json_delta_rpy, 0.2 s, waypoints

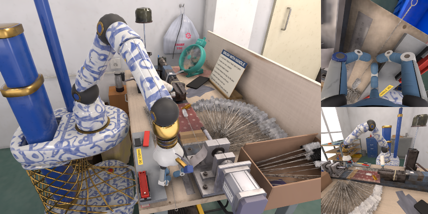R 344 -397 764, 7 -1 -100, -99 9 -7, 16, tips 0 -18 131, 12 7 129, -14 8 131. Camera 239 -818 1294, 15 84 -52, 98 -19 -1

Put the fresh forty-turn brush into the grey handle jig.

{"arm": {"position": {"x": 0.0, "y": 0.1, "z": -2.2}, "rotation": {"roll": 0.2, "pitch": -0.1, "yaw": 0.0}, "grip": 0.17, "thumb": {"thumb_x": 0.0, "thumb_y": -2.0, "thumb_z": 1.1}, "index": {"index_x": 6.2, "index_y": 4.5, "index_z": 4.2}, "middle": {"middle_x": -2.8, "middle_y": 1.7, "middle_z": 1.4}}}
